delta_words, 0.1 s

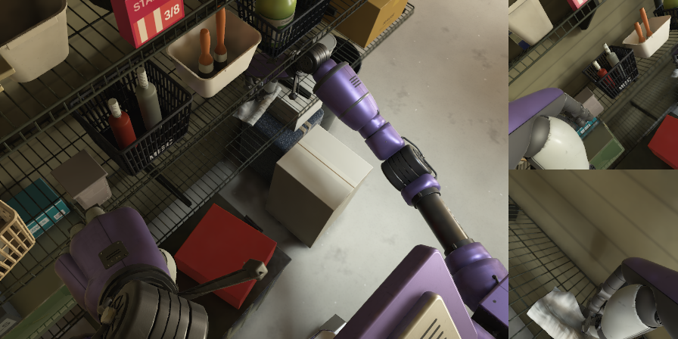R 103 1337 1024, -7 100 3, -88 -8 47, 0, tips 26 71 218, 37 93 221, 7 88 219, -22 88 213, -48 92 191. L -139 756 188, 0 100 0, 61 0 -80, 168, tips 26 19 216, 37 -182 218, 7 -183 219, -22 -184 213, -49 -181 180. Camera 1994, 6 88 46, 100 -7 0

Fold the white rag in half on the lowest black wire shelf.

R down 1 away 1 tipaway 1t501516495i499490496m500496498r500501500 L right 0 tipaway 0
